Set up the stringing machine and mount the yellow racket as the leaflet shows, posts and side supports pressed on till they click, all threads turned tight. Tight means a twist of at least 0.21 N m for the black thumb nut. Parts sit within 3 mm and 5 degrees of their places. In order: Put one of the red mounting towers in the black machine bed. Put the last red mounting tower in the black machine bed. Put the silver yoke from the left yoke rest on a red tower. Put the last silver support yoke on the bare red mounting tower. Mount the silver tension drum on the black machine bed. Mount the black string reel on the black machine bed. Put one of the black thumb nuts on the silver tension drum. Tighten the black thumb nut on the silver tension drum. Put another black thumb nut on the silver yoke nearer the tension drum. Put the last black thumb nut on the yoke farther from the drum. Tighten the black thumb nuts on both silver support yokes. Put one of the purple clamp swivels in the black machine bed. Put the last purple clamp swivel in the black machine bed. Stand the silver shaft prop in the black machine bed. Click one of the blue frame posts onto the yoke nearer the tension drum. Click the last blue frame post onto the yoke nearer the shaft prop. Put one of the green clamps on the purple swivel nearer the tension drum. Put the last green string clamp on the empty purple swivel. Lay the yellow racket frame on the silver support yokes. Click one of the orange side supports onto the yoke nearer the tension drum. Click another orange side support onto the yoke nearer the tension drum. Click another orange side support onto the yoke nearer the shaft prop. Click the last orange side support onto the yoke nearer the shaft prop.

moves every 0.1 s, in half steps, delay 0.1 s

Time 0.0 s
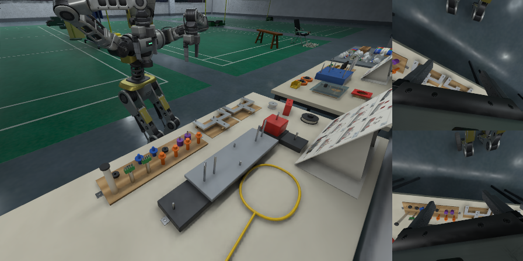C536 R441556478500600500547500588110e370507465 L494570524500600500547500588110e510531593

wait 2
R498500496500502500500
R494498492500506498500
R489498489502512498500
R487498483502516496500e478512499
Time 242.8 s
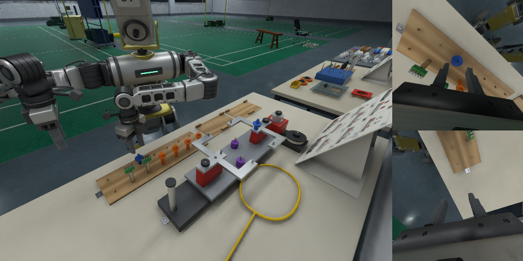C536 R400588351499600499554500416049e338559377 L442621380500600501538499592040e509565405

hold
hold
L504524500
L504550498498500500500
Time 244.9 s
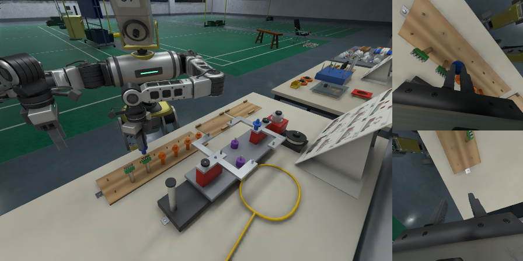C536 R400589351501600500553500415049e338559378 L451615378500600499527501596013e516563407

L593466481502480500500
L593470481500480500500
L593470481500478500500
L593470479500478500500
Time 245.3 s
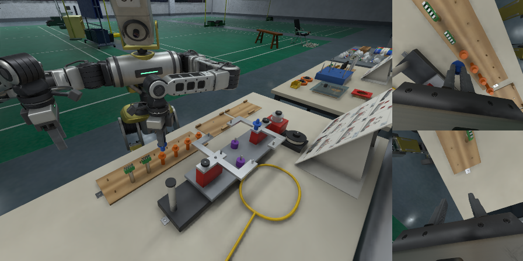C536 R400589351501600500553500415049e338559378 L472607373499600500511501599013e530559413

L593470479500478500500
L593470479500478498500
L593470479500478498500
L593470479500480500500
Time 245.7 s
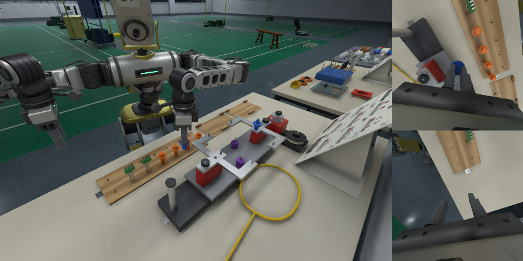C536 R400589351501600500553500415049e338559378 L493600369499600499493501600013e540556421

L593470481500480500500
L593472481500478500500
L587476481500480498500
L569492484500484498500
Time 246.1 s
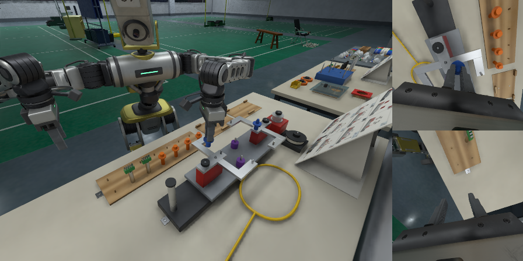C536 R400589351501600500553500415049e338559378 L513594364499600499477500597013e546553427

L548506489500488500500
L524510495
L508508498
L500504500500500498500
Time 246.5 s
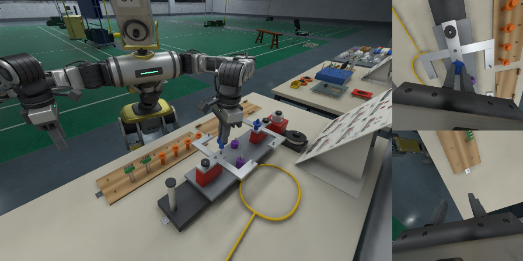C536 R400589351500600500553500415049e338559377 L522595362499600499470500596013e548553429

hold
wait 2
L500502498
L500504498
L500506498
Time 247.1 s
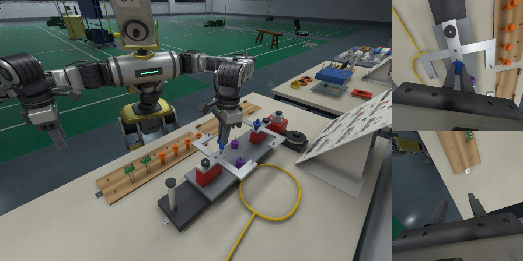C536 R400589351500600500553500415049e338559377 L522595362500600499470500596013e548554428

L500508498502500498500
L500508500
L500510500
L500510500
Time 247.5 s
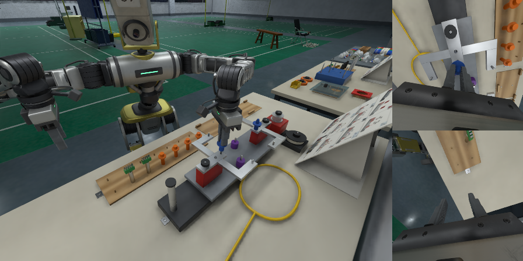C536 R400589351501600500553500415049e338559377 L522597362501600500470500596013e547554428

L500510500
L500510500
L500512500
L500512500
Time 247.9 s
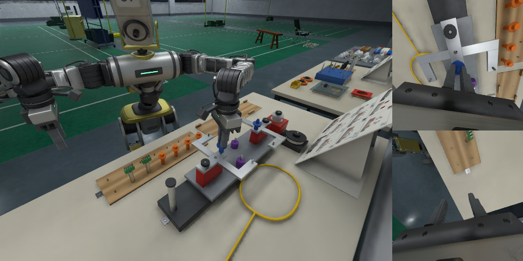C536 R400589351500600500553500415049e338559377 L522599362501600500470500596013e548556428

L500512500
L500508500
hold
hold
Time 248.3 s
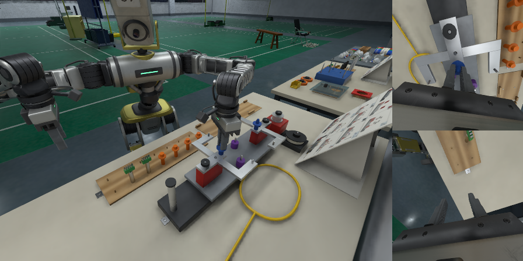C536 R400588351501600500553500415049e338559377 L522601362501600500470500596013e548556428

L500508500
L500514500
L500518500
L500522500
hold
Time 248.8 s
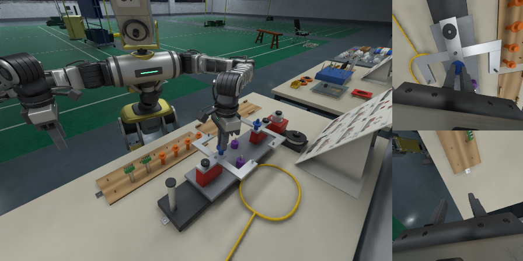C536 R400588351501600500553500415049e338559377 L522601362501600500470501596013e548556428

L500518498
L500508498
L500496500
R500500498 L500494500
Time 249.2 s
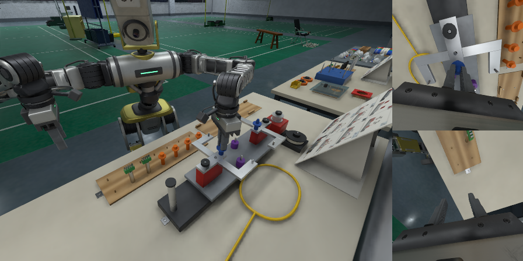C536 R400589351500600500553500415049e338559378 L522601362501600500470500596013e548557428

hold
hold
L500500500
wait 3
L500500500500500500527
hold
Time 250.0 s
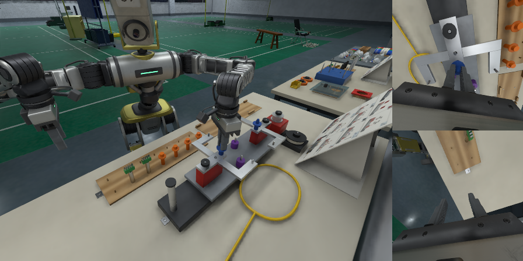C536 R400589351501600500553500415049e338559378 L522601362501600500470500596013e548557428

hold
hold
L498490500
L496464500
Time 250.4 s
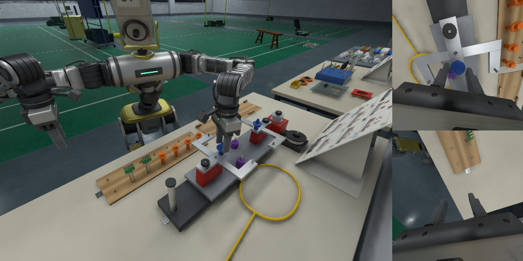C536 R400589351500600500553500415049e338559378 L522601362501600500470500596040e548557428

L480454501500496500500
L444476503500488500500
L414500505500484500500
L404516507500484500500
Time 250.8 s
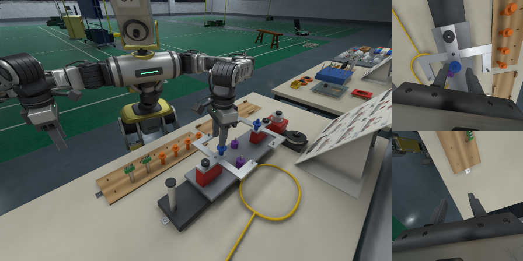C536 R400589351500600500553500415049e338559378 L516594362501600500466500594040e546553426

L402522507500482500500
L402524507500482502500
L402522507500482502500
L402522507500482500500
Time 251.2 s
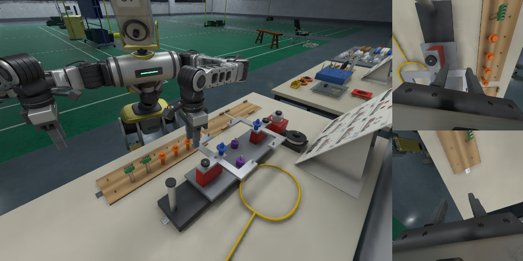C536 R400589351500600500553500415049e338559378 L492599364500600500452500588040e536555418

L402524507500482500500
L402524507500482502500
L404524507498482502500
L406526505498482500500
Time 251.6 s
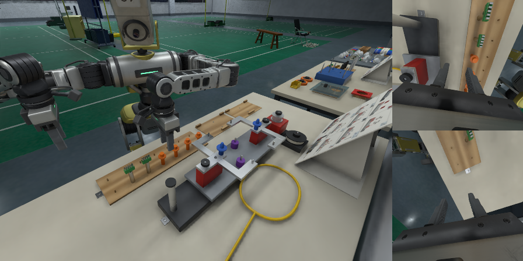C536 R400589351500600500553500415049e338559378 L470604366500600500440500580040e524557410

L418530504500484500500
L444534505500490502500
L470532504500494502500
L488518501
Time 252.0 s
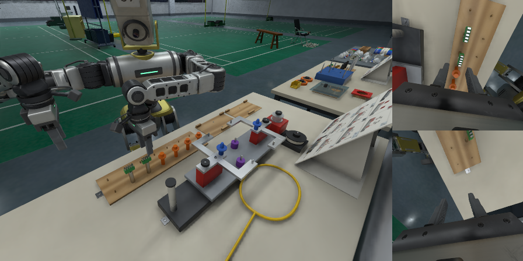C536 R400589351500600500553500415049e338559378 L455611367500600500433500574040e516559407

hold
L500500500
hold
L500510500
L500534502500500498500
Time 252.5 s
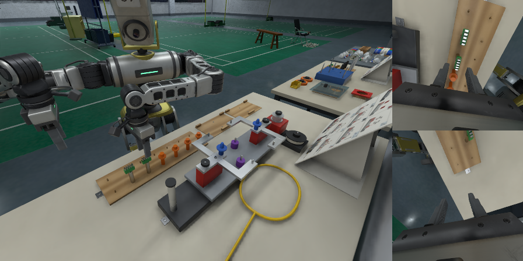C536 R400589351500600500553500415049e338559378 L454613367499600500432500573040e514561407

L500552502
L500548500
L500534500
L500516500
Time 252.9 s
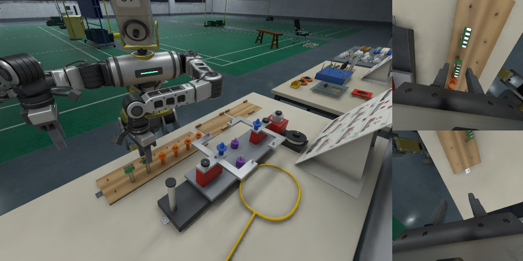C536 R400589351500600500553500415049e338559378 L454622367500600500432500573040e514565406

hold
hold
L500500500500500500460
hold
hold
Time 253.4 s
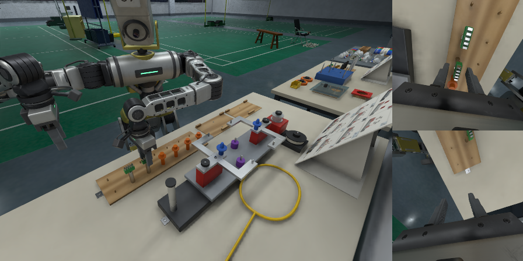C536 R400589351500600500553500415049e338559378 L454624367500600500432500573026e514566407

hold
hold
L500498500
L500490500
L500470500
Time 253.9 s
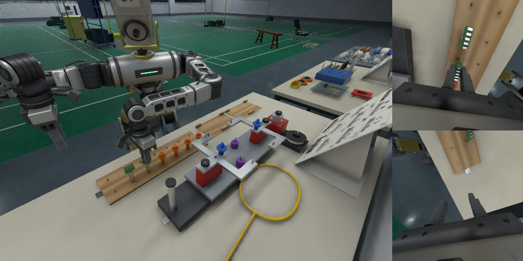C536 R400589351500600500553500415049e338559378 L454623367500600500432500573013e514565406

L504450502
L510432503
L524422507
L549424513
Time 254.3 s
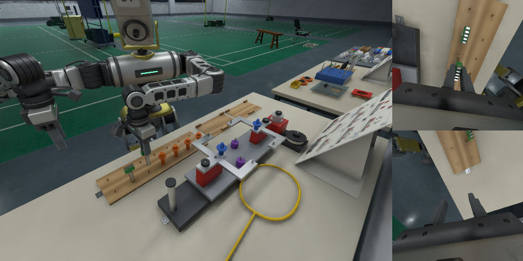C536 R400589351501600500553500415049e338559378 L457609368500600500432500573013e517558407

L569434520
L583450526
L592464529
L596468529
